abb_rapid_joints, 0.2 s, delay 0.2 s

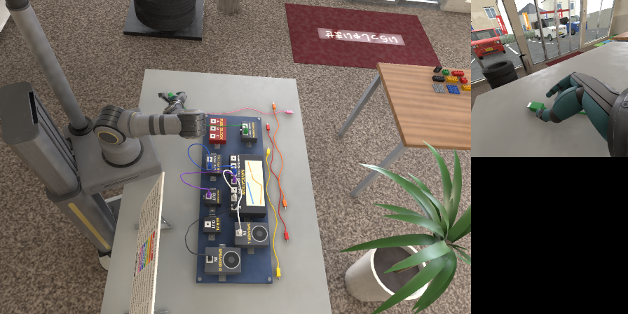R joints 32 75 47 130 -31 -33 12, 346 294 31, -22 78 -59, 96 27 -1, 19, tips 13 18 104, 13 61 105, 5 37 62. Torso joints 580. Base. Camera 88 -703 1184, 29 44 -85, 91 -40 11
MoveAbsJ [31.6,74.6,46.9,130.4,-31.0,-32.9,12.1], vmax, fine, tool0;
g_MoveTo 18.8;
Set_thumb [12.9,17.6,104.4];
Set_index [12.6,61.3,105.4];
Set_middle [5.3,36.7,62.2];
Set_torso [579.9];
Set_base [0.0,0.0,0.0];

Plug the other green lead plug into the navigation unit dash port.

MoveAbsJ [26.2,78.5,45.2,126.6,-30.0,-35.4,10.5], vmax, fine, tool0;
Set_thumb [13.0,17.4,104.5];
Set_index [12.4,60.5,105.4];
Set_middle [5.2,36.7,61.5];
